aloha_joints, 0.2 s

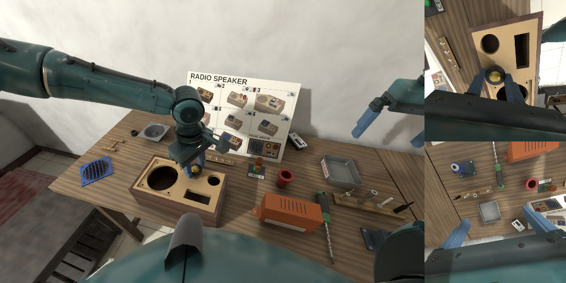R joints 138 90 -116 114 -81 110 -133, 332 -438 1068, 1 0 -100, 37 93 0, 110. L joints 109 13 -115 104 105 -67 126, 392 7 936, 0 0 -100, -67 74 0, 40. Torso joints 390. Base. Head -7 45. Camera 110 -10 1321, 70 -8 -71, -12 -99 0
[1.906, 0.225, -2.006, 1.807, 1.833, -1.162, 2.193, 0.36, 2.402, 1.575, -2.024, 1.985, -1.418, 1.911, -2.328, 1.00, 0.390, 0.000, 0.000, 0.000, -0.118, 0.783]

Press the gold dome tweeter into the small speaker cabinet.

[1.896, 0.222, -2.014, 1.807, 1.819, -1.151, 2.198, 0.27, 2.402, 1.576, -2.024, 1.985, -1.418, 1.911, -2.328, 1.00, 0.390, 0.000, 0.000, 0.000, -0.117, 0.782]
